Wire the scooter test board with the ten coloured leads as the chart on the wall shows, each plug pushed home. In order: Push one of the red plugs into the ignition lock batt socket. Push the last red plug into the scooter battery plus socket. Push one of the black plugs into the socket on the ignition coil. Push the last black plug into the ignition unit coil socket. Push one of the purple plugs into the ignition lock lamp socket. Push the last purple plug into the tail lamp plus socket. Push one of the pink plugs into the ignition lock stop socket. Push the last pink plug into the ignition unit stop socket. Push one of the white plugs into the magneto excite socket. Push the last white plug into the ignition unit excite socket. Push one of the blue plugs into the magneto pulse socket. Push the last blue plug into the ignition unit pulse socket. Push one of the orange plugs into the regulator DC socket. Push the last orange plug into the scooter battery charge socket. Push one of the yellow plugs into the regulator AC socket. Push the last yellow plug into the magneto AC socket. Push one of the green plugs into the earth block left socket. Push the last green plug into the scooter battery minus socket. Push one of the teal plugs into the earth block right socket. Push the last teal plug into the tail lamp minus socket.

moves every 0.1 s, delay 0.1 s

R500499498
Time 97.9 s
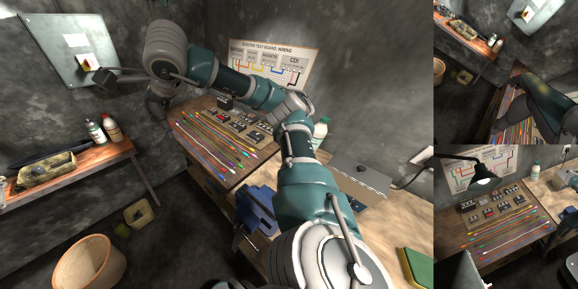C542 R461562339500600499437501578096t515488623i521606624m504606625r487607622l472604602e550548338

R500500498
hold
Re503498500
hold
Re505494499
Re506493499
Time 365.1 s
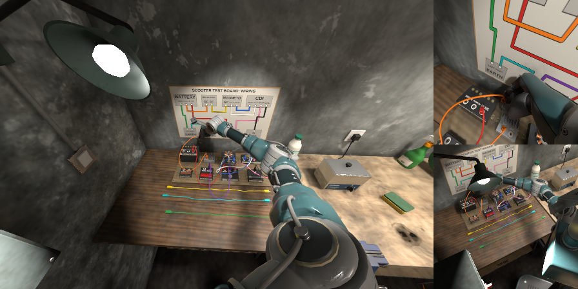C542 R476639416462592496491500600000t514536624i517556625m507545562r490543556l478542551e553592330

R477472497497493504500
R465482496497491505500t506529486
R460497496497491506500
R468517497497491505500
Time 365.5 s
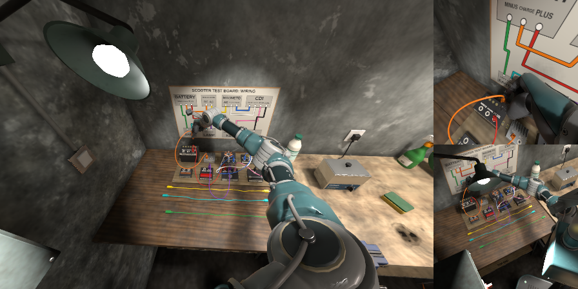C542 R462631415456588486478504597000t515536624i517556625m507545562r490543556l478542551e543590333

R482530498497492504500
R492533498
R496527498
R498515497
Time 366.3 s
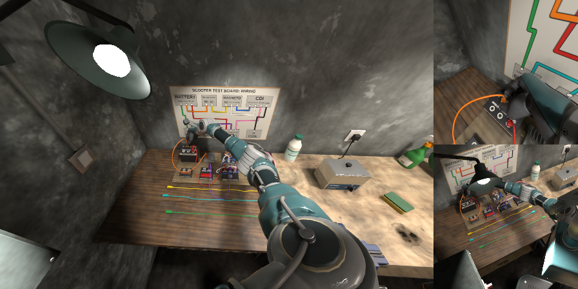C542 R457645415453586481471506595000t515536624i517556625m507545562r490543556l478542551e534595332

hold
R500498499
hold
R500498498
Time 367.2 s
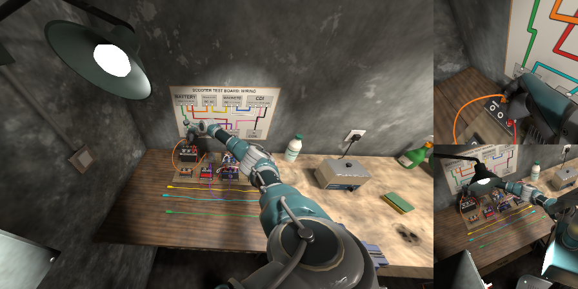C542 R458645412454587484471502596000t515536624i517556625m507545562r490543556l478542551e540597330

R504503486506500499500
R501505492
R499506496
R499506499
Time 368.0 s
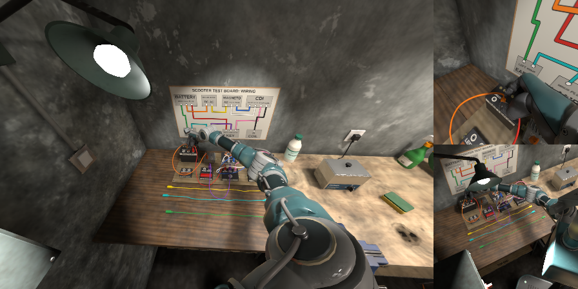C542 R459649409454588488471497596000t517536624i517556625m507545562r490543556l478542551e543599329

hold
hold
R500496498e501496502
R500493498
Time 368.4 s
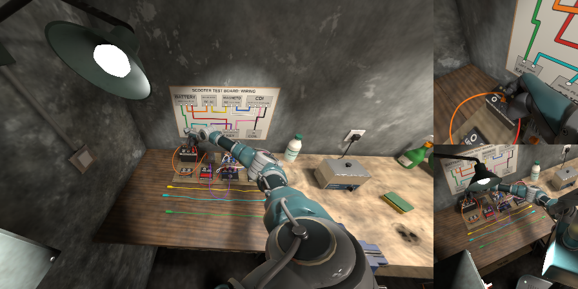C542 R459649409454588488471498596000t517536624i517556625m507545562r490543556l478542551e543599329

R500493500
R500497501
R500500500
R499502499
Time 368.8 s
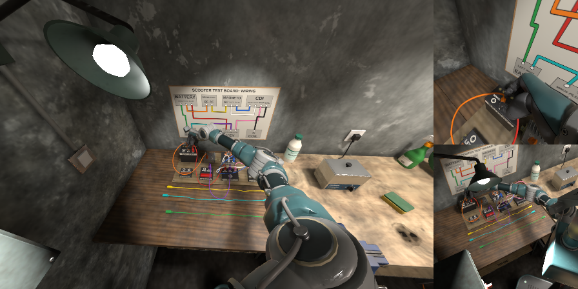C542 R459648410454588488471498596000t517536624i517556625m507545562r490543556l478542551e543598329

R500504498
R500506498
R500507498
Rt502528487
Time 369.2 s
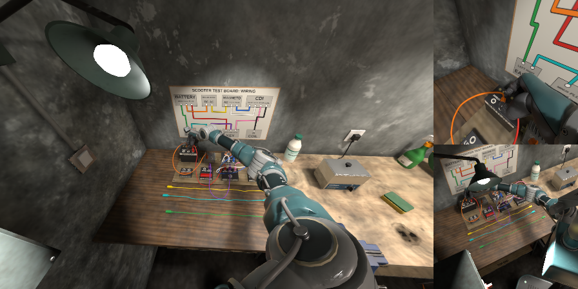C541 R458648411454588489471497596000t518536624i517556625m507545562r490543556l478542551e542598330

hold
hold
R501500497
R501495497
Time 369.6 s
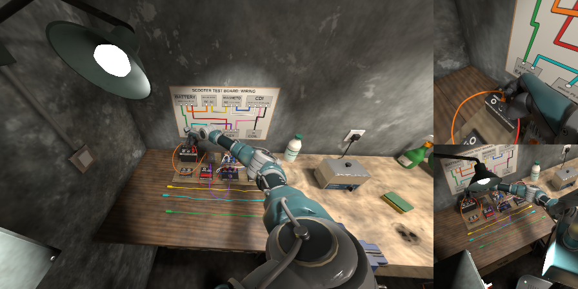C541 R459648411454588488471497596000t518536624i517556625m507545562r490543556l478542551e542598330

R501495497
hold
hold
hold
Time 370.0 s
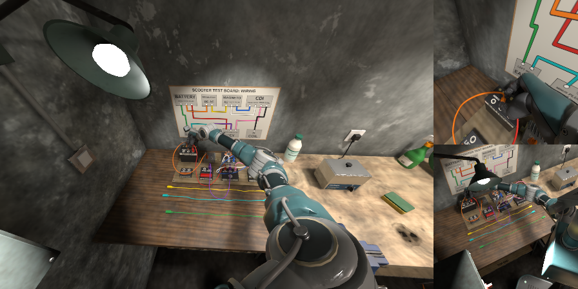C542 R459647410454588488471498596000t517536624i517556625m507545562r490543556l478542551e543598329

R500499496505500501500
R501499494509500502500
R501499494507500502500
R500500497503500501500t501528488i505471485
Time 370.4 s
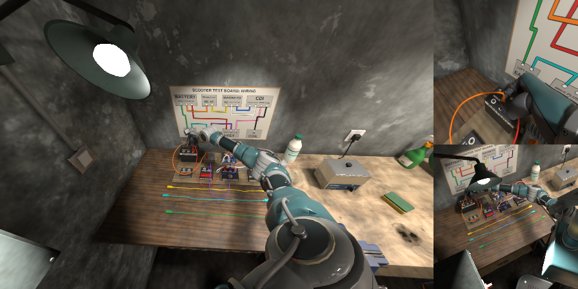C542 R459647409453588495471490595000t517536624i517556625m507545562r490543556l478542551e546599328

R499503498
R499505498
R500503498
hold
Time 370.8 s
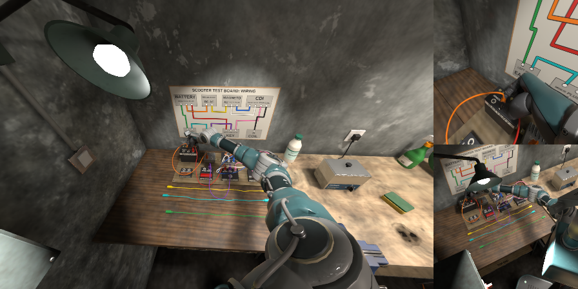C542 R459648409452588496471488595000t516536624i516556625m507545562r490543556l478542551e547600328

hold
hold
R500498498
R500495497
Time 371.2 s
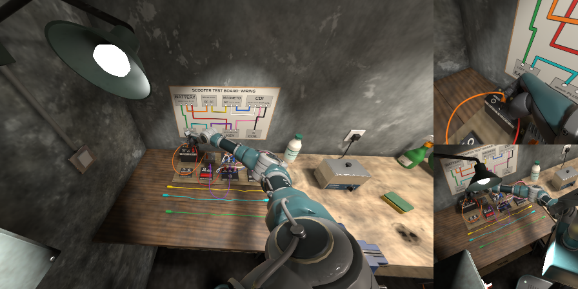C542 R459648409452588496471488595000t516536624i516556625m507545562r490543556l478542551e547600328

R499495496
R499497495
R500500495
R500502497
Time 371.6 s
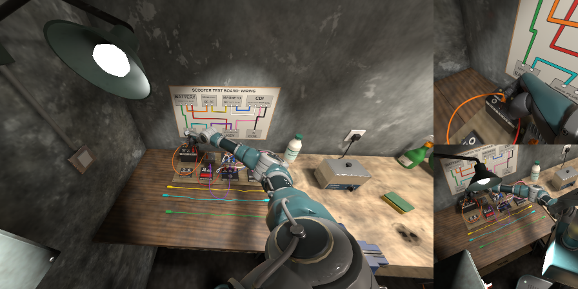C542 R459647408452588496471488595000t516536624i516556625m507545562r490543556l478542551e547600327

R500504498
R500506498
R500504498
hold
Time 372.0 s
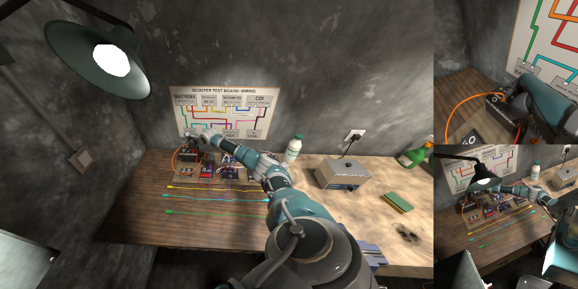C542 R459649408452588496471488595000t516536624i516556625m507545562r490543556l478542551e547601327

Rt503530487i506470485
hold
hold
hold
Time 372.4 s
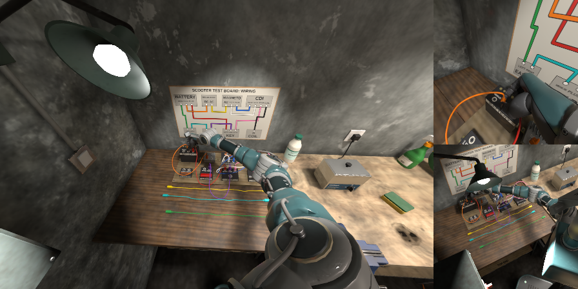C542 R459649408452588496471488595000t516536624i516557626m507545562r490543556l478542551e547601327

R500505498
R500509498
R500512497
R501513496
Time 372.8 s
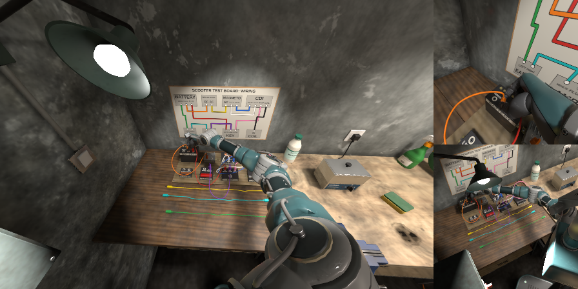C541 R459650409452588497471488595000t517537624i516557626m507545561r490543556l478542551e546601328

R501516496
R501519496
R501519495
hold
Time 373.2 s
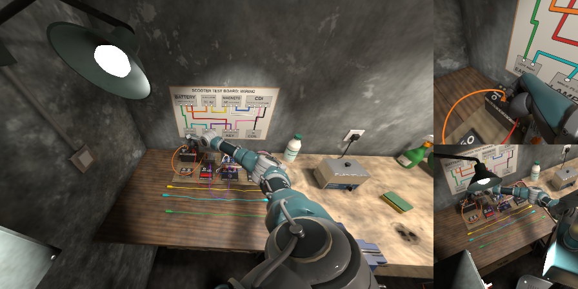C541 R459652409451587497471487595000t518537624i516558626m507545560r490543556l478542551e545602328

hold
R500506497499499499500
R500499498500500500500t500521491i505475489m500500504r500499502l500499501
R500498498t498507497i502491496m500498509r500498506l501499503
R501496498t497497500i500502499m499498512r500499506l501498507
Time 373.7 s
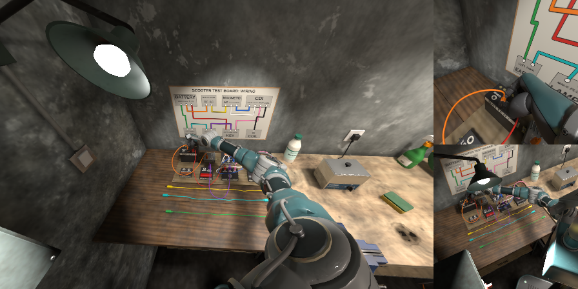C541 R459651409451587497471487595000t518537624i516558626m507545561r490543556l478542551e546602327

R505488497t498496500i500503499m499499509r500499507l500499504
R510478497t498497501i500503500m499500507r500499505
R512466495501500498500t499498500m500500505l500500502e518484504
R514456493502501494500i499500500m500500503e520478506
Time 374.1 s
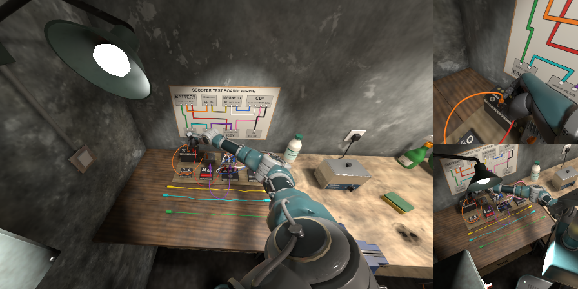C542 R462647408451587498472487595004t515533624i516561625m506543571r490541564l478540556e550600327

R524460486502503489500m500501502r500500501
R535472478502504487500i500499500l500500501
R543485473502504486500
R546494472502504485500t500501500
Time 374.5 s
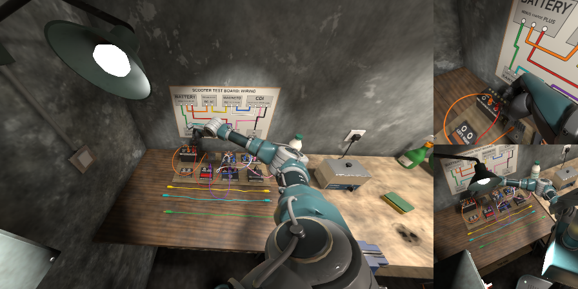C542 R475631402466594503474488596005t515532624i516561625m506544574r490540566l478540559e567589326

R547501472501504485500
R547504472501504485500l501499501
R547506472501504484500
R547506473501504484500
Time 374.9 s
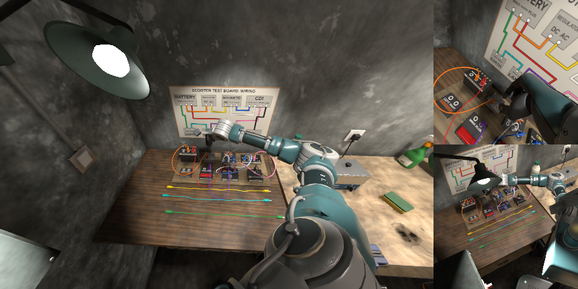C542 R495631391487599507478490597004t515533624i516561625m506544574r490540566l479539559e581580320

R547507473501505485500
R547508473501505485500
R546508472500505484500
R546508473500505484500
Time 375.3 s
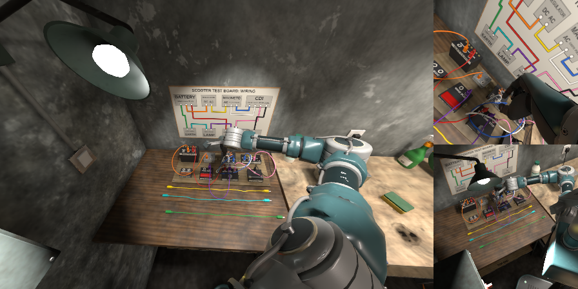C542 R513634382507599509482492598004t515533624i516561625m506544574r490540566l479539560e588571316

R546508474500505485500
R546509473500505485500
R546510473500505485500
R545513474499505485500
